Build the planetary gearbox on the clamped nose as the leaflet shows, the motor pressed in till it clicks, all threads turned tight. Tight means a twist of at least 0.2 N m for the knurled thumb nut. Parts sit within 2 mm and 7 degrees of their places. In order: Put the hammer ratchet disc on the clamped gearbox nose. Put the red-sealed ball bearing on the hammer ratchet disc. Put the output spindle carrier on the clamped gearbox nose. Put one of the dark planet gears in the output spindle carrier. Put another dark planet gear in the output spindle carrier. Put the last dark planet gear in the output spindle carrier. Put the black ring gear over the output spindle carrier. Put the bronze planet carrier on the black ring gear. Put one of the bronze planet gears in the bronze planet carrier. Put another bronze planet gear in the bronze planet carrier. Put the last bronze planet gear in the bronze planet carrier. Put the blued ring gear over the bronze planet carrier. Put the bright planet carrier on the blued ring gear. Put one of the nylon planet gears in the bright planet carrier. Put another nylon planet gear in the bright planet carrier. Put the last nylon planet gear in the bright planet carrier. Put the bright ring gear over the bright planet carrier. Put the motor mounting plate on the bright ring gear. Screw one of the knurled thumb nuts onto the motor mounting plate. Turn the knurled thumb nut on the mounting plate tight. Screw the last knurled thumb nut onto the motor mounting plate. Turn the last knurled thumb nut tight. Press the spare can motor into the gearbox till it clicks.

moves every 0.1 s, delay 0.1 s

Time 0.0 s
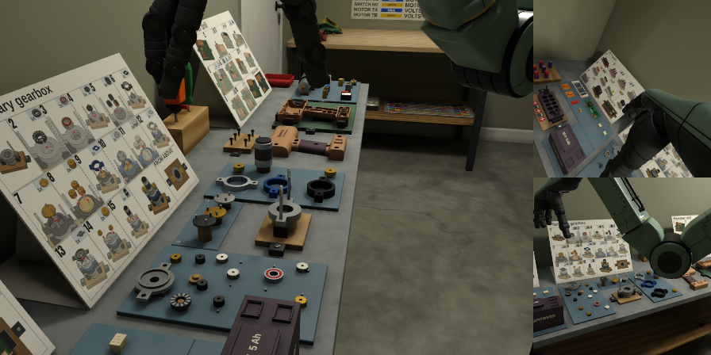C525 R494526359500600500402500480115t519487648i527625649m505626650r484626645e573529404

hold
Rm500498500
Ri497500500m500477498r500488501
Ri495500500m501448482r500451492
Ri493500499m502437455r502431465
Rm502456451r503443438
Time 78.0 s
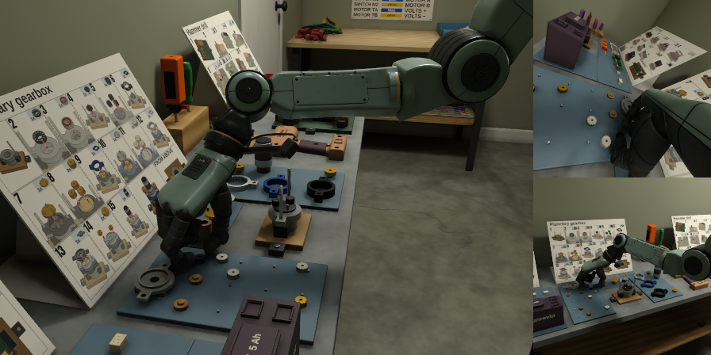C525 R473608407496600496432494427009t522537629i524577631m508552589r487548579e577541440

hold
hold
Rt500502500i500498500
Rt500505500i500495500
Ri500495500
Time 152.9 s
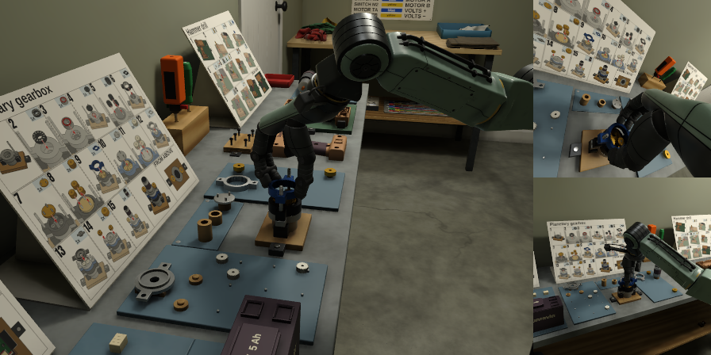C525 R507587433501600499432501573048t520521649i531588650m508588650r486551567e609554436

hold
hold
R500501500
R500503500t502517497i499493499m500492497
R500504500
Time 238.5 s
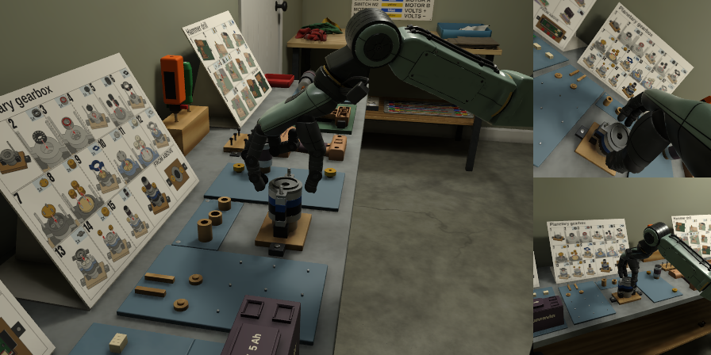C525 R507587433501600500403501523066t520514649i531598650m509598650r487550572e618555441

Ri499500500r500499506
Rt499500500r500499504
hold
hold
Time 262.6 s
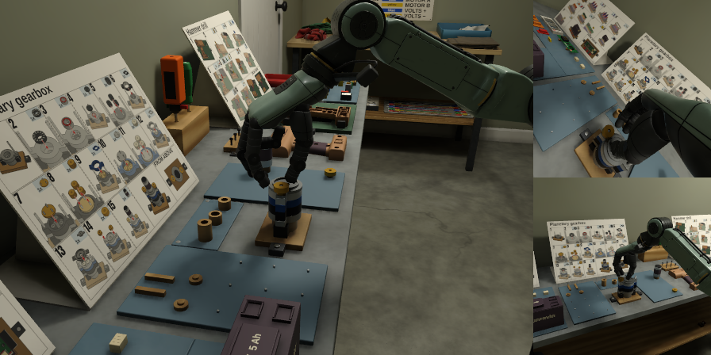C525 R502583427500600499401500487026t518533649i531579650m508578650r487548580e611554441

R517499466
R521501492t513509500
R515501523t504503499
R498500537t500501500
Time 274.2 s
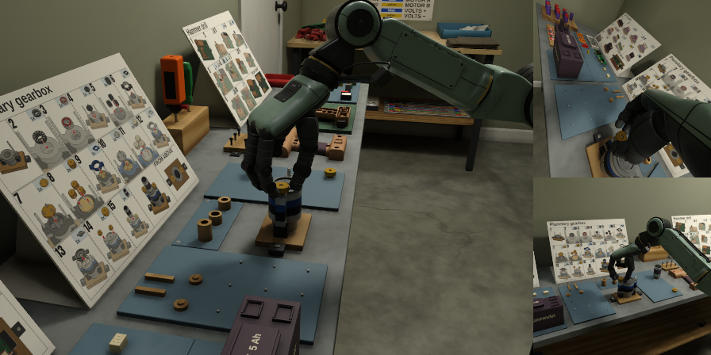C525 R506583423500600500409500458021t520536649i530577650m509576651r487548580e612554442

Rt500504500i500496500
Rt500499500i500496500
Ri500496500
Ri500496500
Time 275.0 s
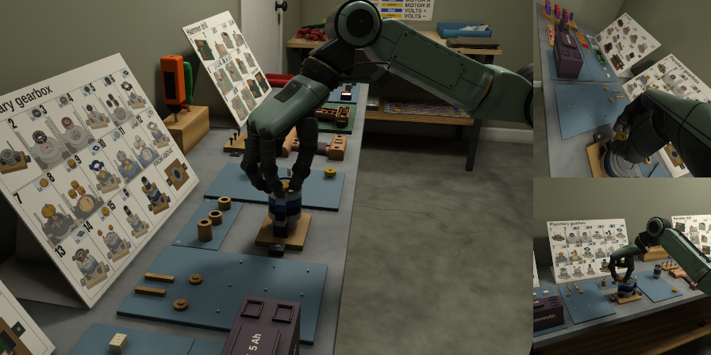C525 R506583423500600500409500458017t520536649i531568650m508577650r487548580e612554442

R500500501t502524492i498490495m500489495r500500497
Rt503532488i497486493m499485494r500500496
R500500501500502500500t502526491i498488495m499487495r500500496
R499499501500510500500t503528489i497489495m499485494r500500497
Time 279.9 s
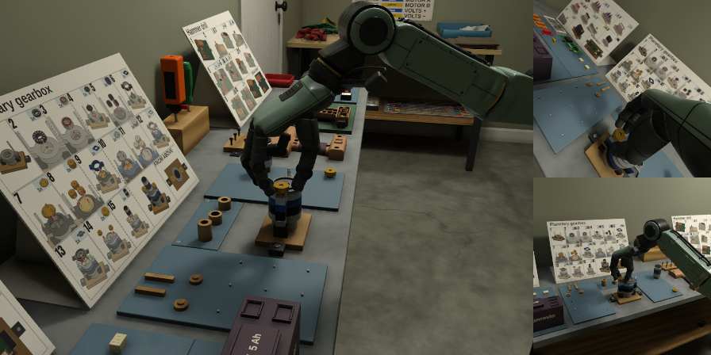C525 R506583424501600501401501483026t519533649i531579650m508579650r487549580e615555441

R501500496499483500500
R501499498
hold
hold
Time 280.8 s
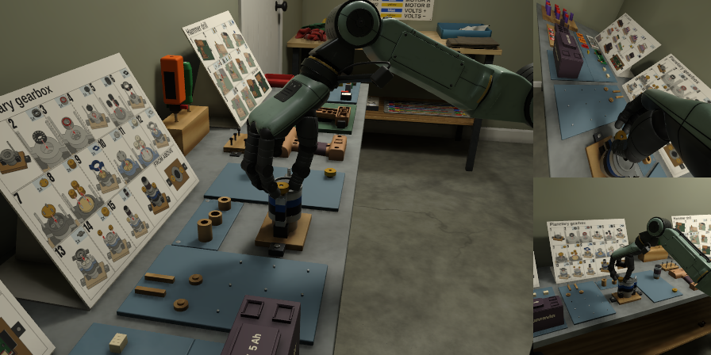C525 R506583423500600500410500457019t519537649i531575650m508576650r487549580e612554442

Ri500495500
Ri500495500
Rt500499500i500495500
Rt500502500i500498499m500497499
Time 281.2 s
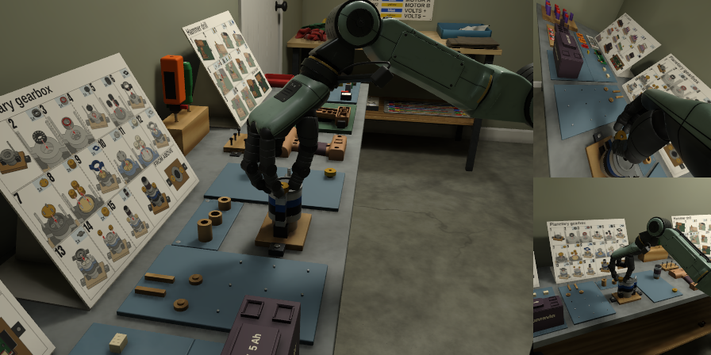C525 R506583423500600500409500458018t519537648i531569650m509578650r487549580e612554442

Rt501513497i499494497m499492497r500500497
Rt502518495i498492496m499491496r500500496
R500500500500506500500t502519494i498491497m499490496
R499500501500514500500t503522492i498490496m499489495r500500497
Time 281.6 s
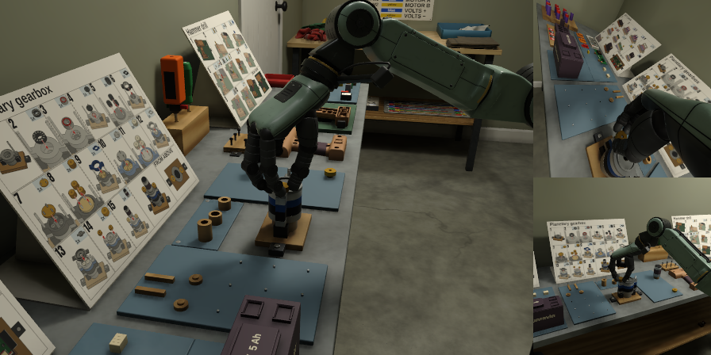C525 R506583423500600500408500461013t519539648i531567649m508576649r487549577e613554442

R499500501500519500500t503524491i498489496m500488495r500500497
R499500501500520500500t504528489i497488495m500486494r500500497
R498500502500519500500t505528489r500500497
R498500503501519500500m499484494r500501497
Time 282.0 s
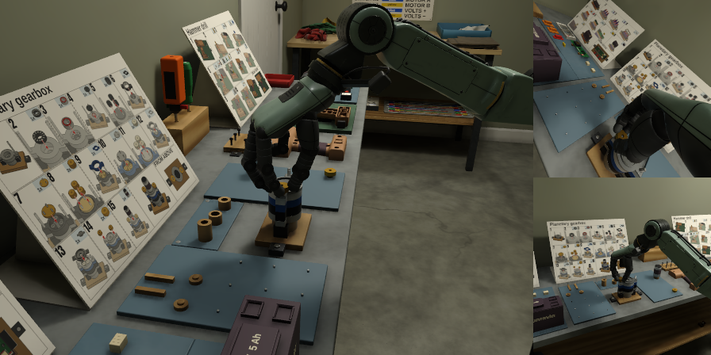C525 R506583423500600499401500488012t517540648i530565649m509577650r487549573e615555441

R499500503501519500500t507531488i498488495m498483493r500501497
R499499504500519500500t508534485i497486494m498481491r500501497
R499499506500520500500t502530487i497488495m499480491r500501497
R499499506501520500500t502531486i497487495m499478490
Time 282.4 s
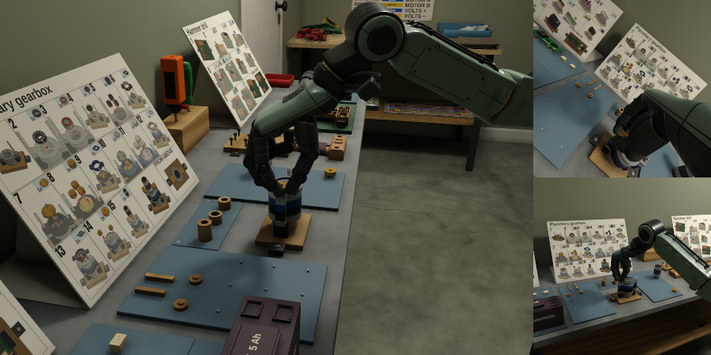C525 R506584422500600499401500517007t521543647i530563648m508577650r487550569e616555439

R500499507501520500500i498488495r500501499
R501499508501520500500
R501499508501514499500t504533485i497491496m499477489
hold
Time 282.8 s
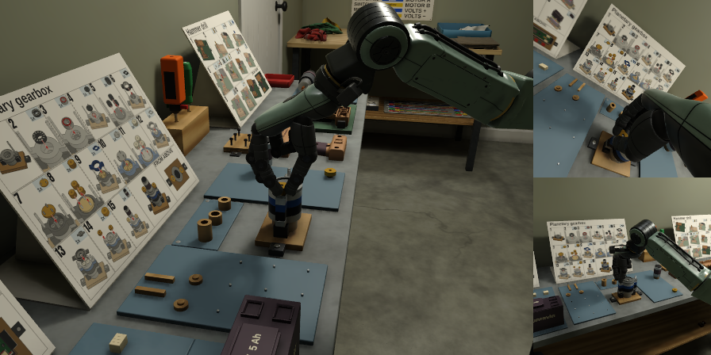C525 R505583422499600500408500540007t519542647i530560647m507578650r487551568e613554437

Ri497490495m500479491
hold
Rt504529488i498491496m500482493
Rt501512496i499497498m499492497
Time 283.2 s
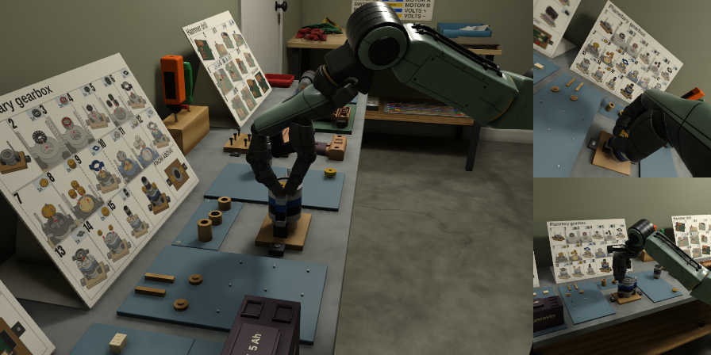C525 R505583422500600500409500541007t519542647i530559647m508578651r487551568e613554437

R501500508t499500500i499500500m499500500
Rt500499500i499501500
Ri500501500m499500499
Rt501500499i500502500m499500499
Rt501499499i500504500m499502499
Rt500494500i501511502m500505500r500499502
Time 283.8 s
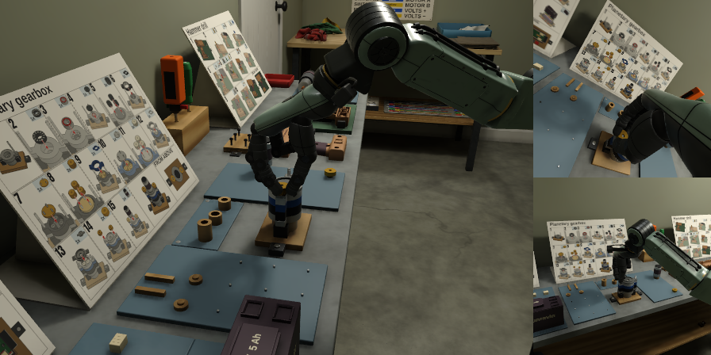C525 R505583422500600500409500541011t519540647i530560647m506580650r487551568e613554437

Rt500491501i500519502m501508500r500499506
Rt500494501i500524503m502504500r500497508
Ri500528504m501500500r500498508
R499500509500501500500i499526504m501497500r500499505
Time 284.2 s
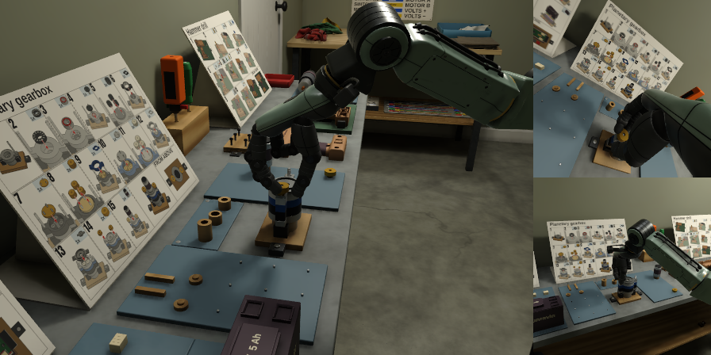C525 R506583423500600501409500542031t519532648i530577648m508587650r487549575e613554437

Ri500503501r500500503
Ri501492500m500497499r500500502
R501500497i501490500m500497500
hold
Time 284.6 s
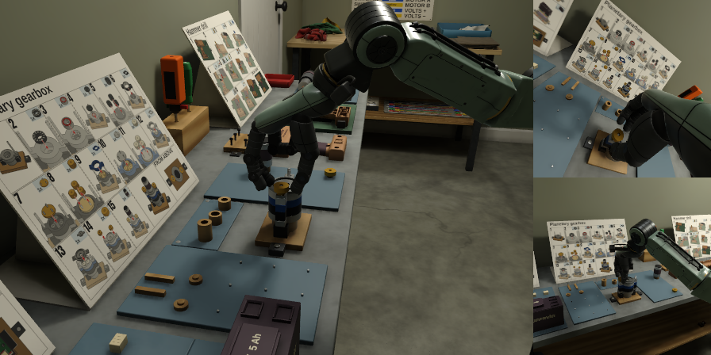C525 R506583424500600500409500542033t519532648i530584650m508583650r487548579e613554438

hold
Rm500499500
R500500501
R500494501t500496501i500504500m500503500
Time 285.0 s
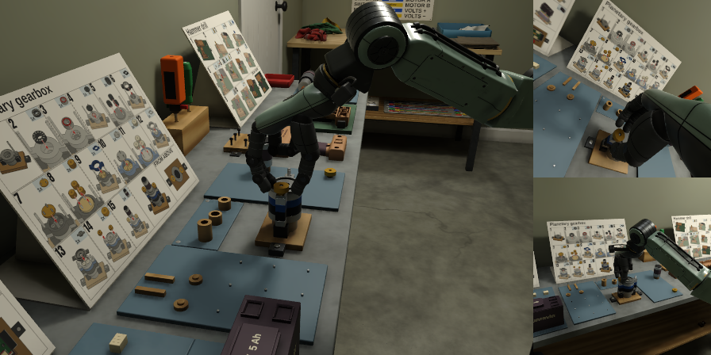C525 R506583424500600500409500542030t519532648i531581650m508581650r487548580e613554437

R501479501500499500500m500504500
R504472509500496500500
R511483526500490500500
R517498539500484499500
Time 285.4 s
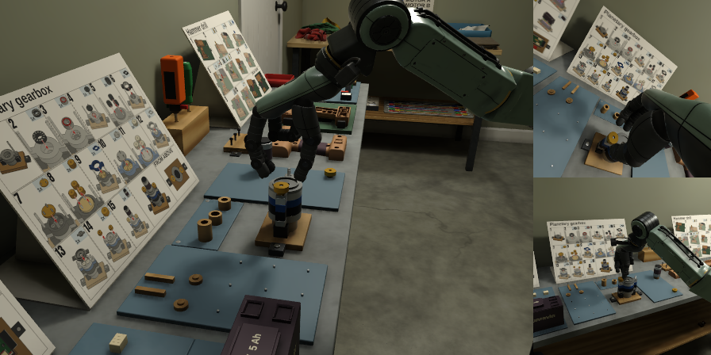C525 R507575427500600500407500538038t519528649i531585650m508585650r487548580e614555439

R519506543500482500500m500499500
R519510542500483500500
R518512541500484500500
R517513540500484500500
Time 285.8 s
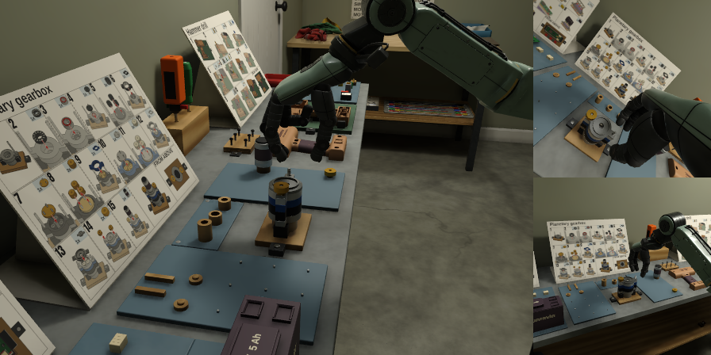C525 R515578446500600500401500512038t519528649i531585650m508584650r487548580e625556443

R518514539501483500500
R518515540501483500500
R518517541500484500500
R518518541500483500500
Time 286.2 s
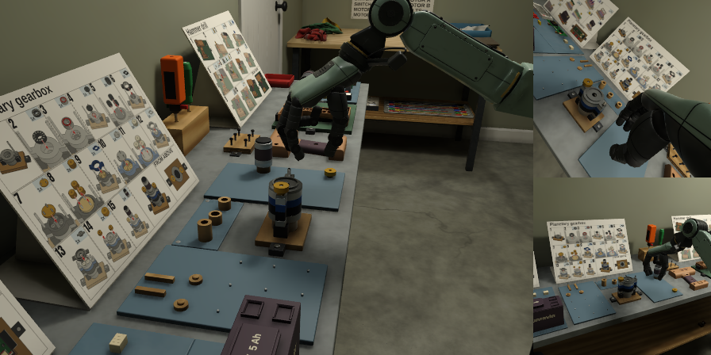C525 R523584463500600499401500486038t519528649i531585650m508584650r487548580e628556443

R518520542501482499500
R518523543501483499500
R515523536501486500500
R511521525501489500500
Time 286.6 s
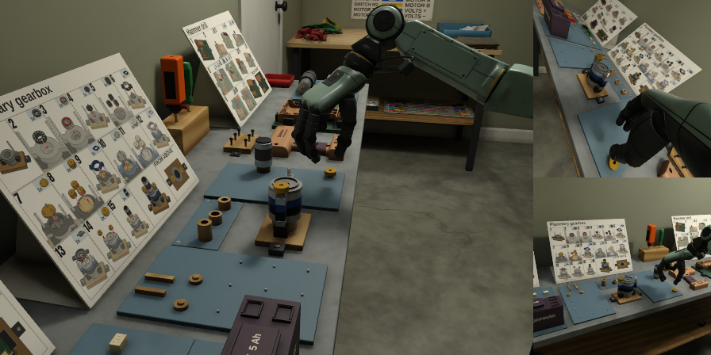C525 R531594481499600499408499461038t519528649i531585650m508584650r487548580e624556447

R507514514501494499500
hold
R500501500
hold
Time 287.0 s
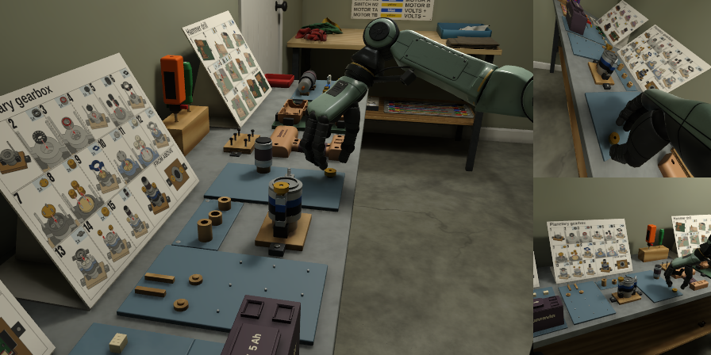C525 R534599486500600500411500454038t519528649i531585650m508584650r487548580e622555449

hold
R500505500
R500512500
R500514500
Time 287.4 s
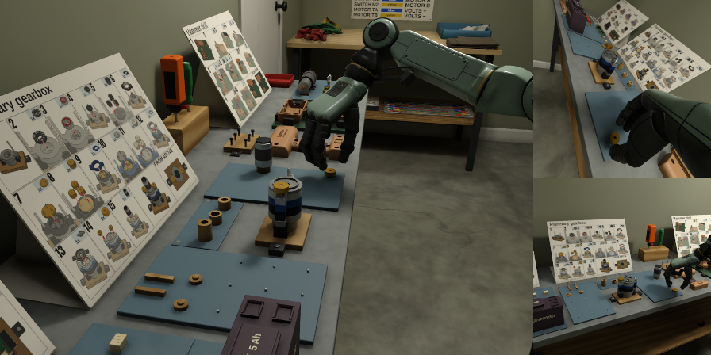C525 R534600486500600500411500455038t519528649i531585650m508584650r487548580e623555449

R500512500
R500508500
hold
hold
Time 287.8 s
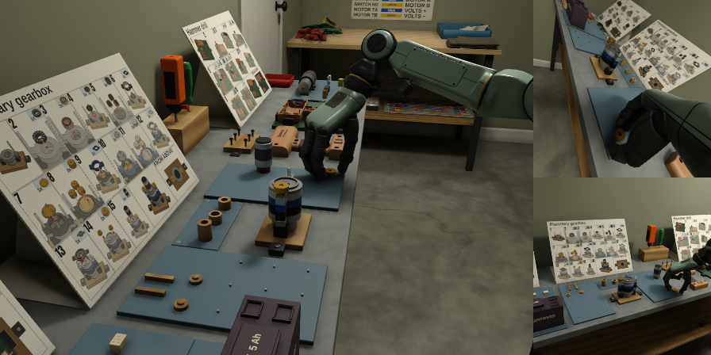C525 R534605487500600500411500455038t519528649i531585650m508584650r487548580e623555449

hold
Rt501504500i500497500m500497500
Rt501507500i500495500m500494500
Ri500495500
Rt500506500i500495500m500494500
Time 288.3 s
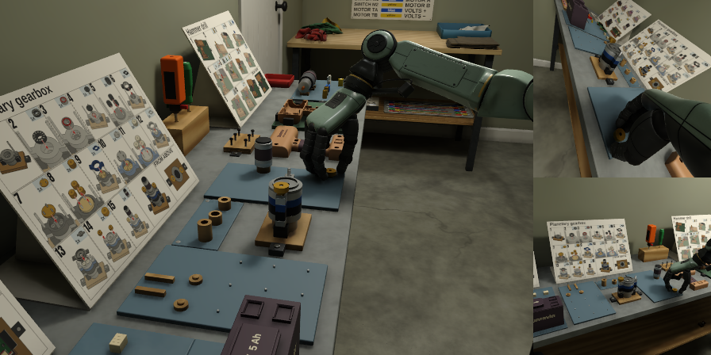C525 R534605487500600500411500455027t520533649i531580650m508579650r487548580e623555449

Rt500505500i500495500m500494500
Rt500506500i500495500m500494500
Rt500506500i500494500m500494500
Rt500501499i500494500m500500499
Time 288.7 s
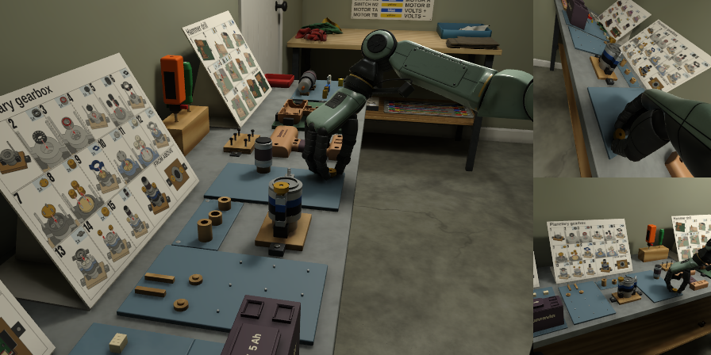C525 R534605487500600500411500455018t520537650i531575650m508574651r487548580e623555449

Rt500506498i500498499m500497498
Rt500511496i499497498m500495497r500500497
Rt501514496i499497498m500493498r500500496
Rt501511497m500494498
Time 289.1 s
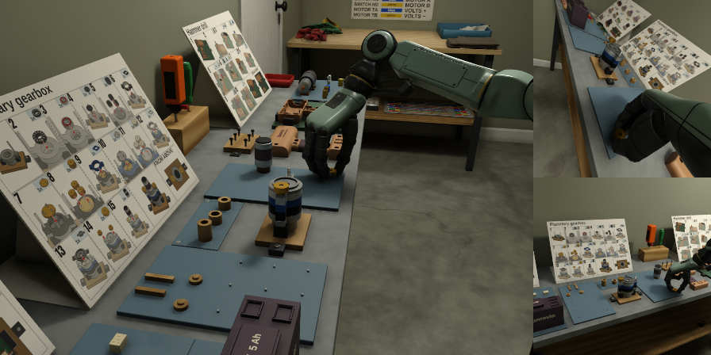C525 R534605487500600500411500455016t520539649i531574650m508574650r487548577e623555449

R500498500r500500497
R500492500r500500497
R500487500r500500497
R500486500i499495499r500501497
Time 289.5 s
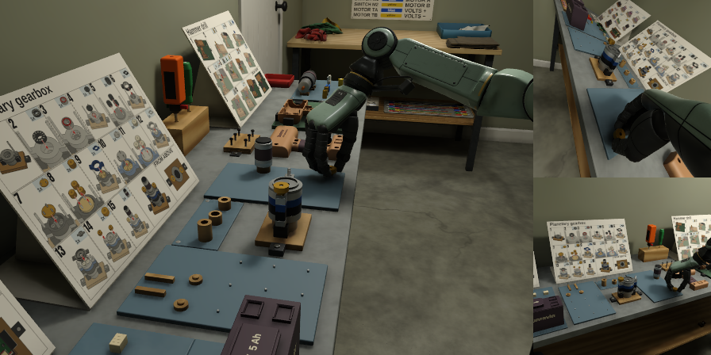C525 R534602486500600500411500455016t520539649i531574650m509574650r487548573e623555449

R500489500r500501497
R500494500
Rm499493497r500501497
hold
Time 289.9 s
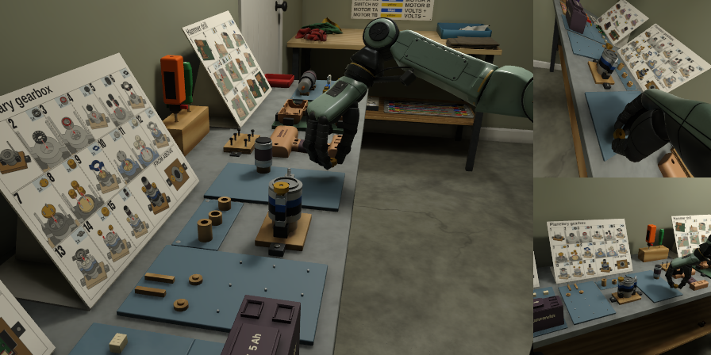C525 R534599486500600500411500455016t520539649i531574650m508574650r487550570e622555449

hold
R495488490500499500500m500494498r500502499
R489476480
R484473471500498501500t501512497
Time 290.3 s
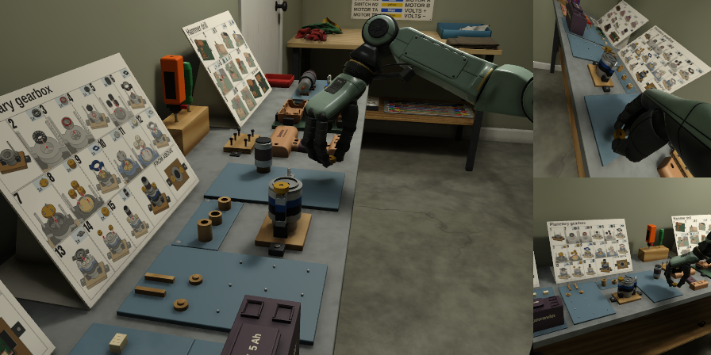C525 R532594482500600500411500454016t520539649i531574650m508574650r487552568e622555449

R481476464500498501500t501513497i499494498m500493497
R480478461500498501500m500492497
R479480460500497501500t502514496
R478482459500497502500m499492497
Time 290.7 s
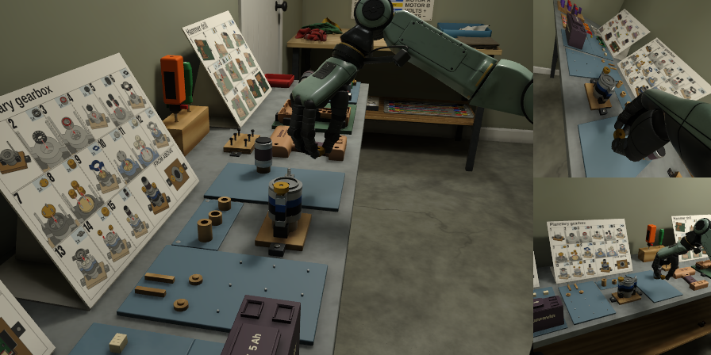C525 R523584466499600501413500451016t520539649i531574650m509574650r487552568e619555448

R478483459499498502500
R479486458499498501500t501514496
R479490460500498501500
R483498468499498502500
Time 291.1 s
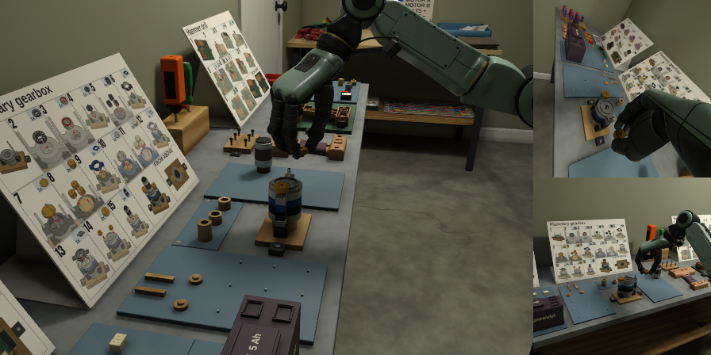C525 R513578448498600502415499448016t520539649i531574650m508573650r487552568e614554447

R489504478
R495504489499499501500
hold
hold
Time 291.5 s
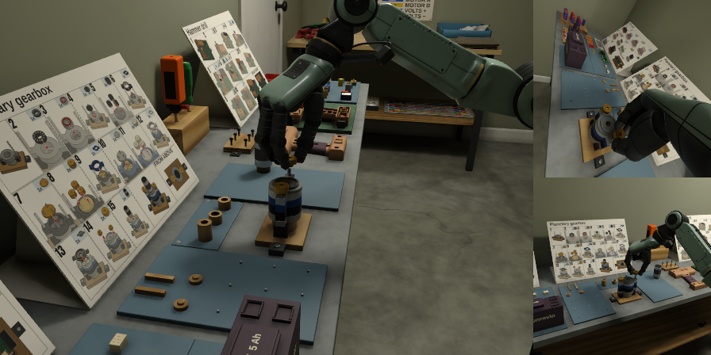C525 R510579442496600501416498447016t520539649i531574650m508573650r487552568e613554446

hold
R499502500
R499504500
R500504500
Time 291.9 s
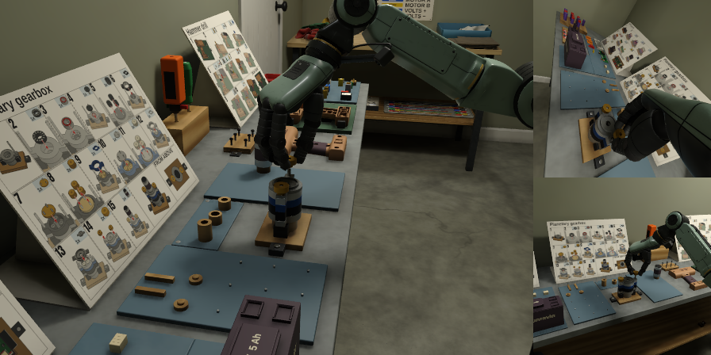C525 R509580442496600501416497447016t520539649i531574650m508573650r487552568e613554446

R500504501
hold
R500501500
hold
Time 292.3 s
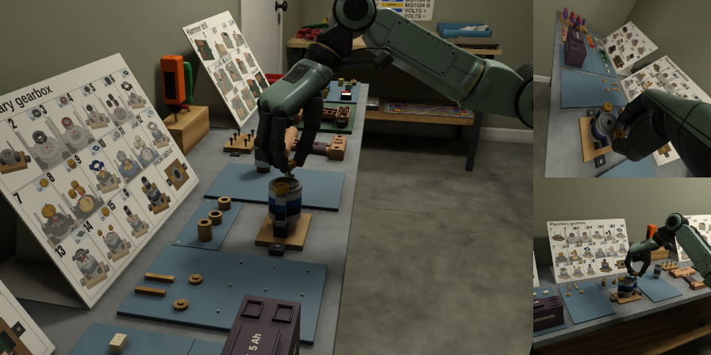C525 R509581442496600501416497447016t520539649i531574650m508573650r487552568e613554446

hold
R500503500
R500506500
R500505500
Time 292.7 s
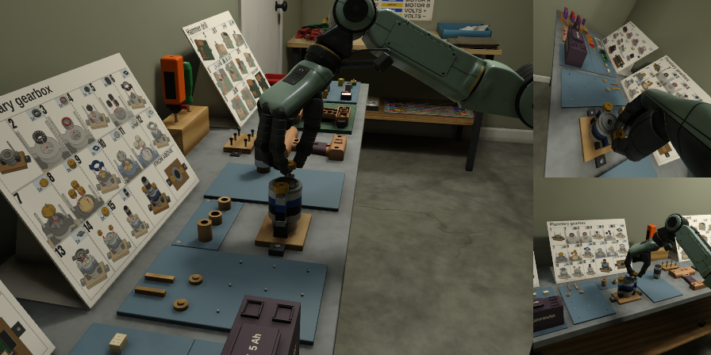C525 R509582442496600501416497447016t520539649i531574650m508573650r487552568e614555446

hold
hold
R500500499501514500500
R500500499501529500500
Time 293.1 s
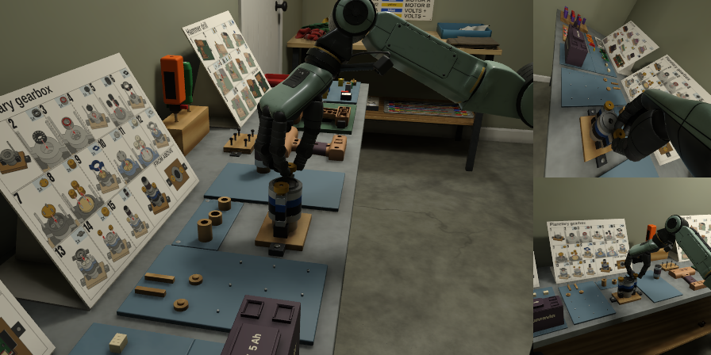C525 R510583442497600501411498454015t520539649i531574650m508573650r487552568e616555445

R500500499500533500500
R500501499500531501500
R500501499500528501500
R500500499500518500500
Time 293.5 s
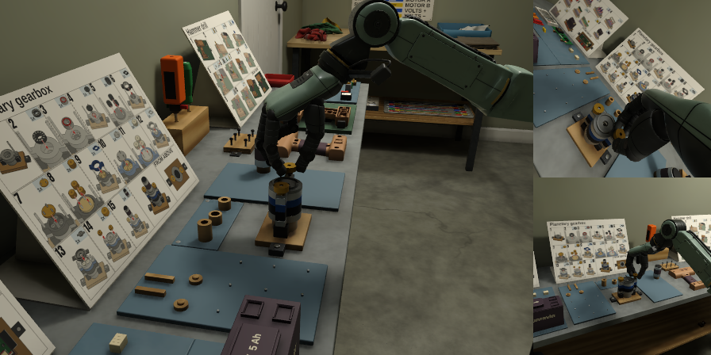C525 R510583442497600503400497494015t519539649i531573650m508573650r487552568e621555443

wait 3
Rt501507498i499497499m500497499
Rt500499500i500499500m500499500
Ri500501500m500501500
hold
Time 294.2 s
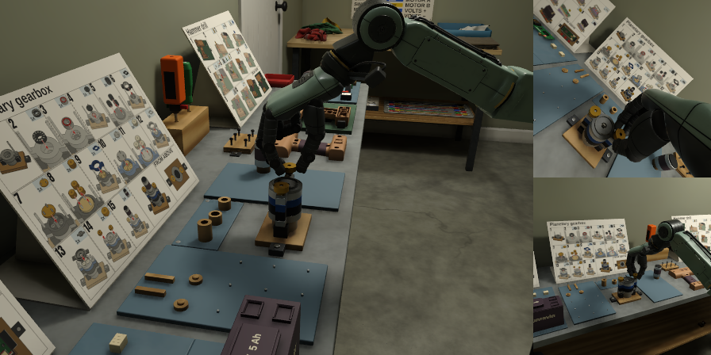C525 R510583441498600503400497505018t518537649i531575650m507574650r487552568e622556442

Rt501500500i500501500m500501500
R500500500t500499500i500501500m500501500
Rt500496500i500505500m500505500
Rt500495500
Rt500497500i500502500m500504500r500499501
Rt501499500m500501500r500498505
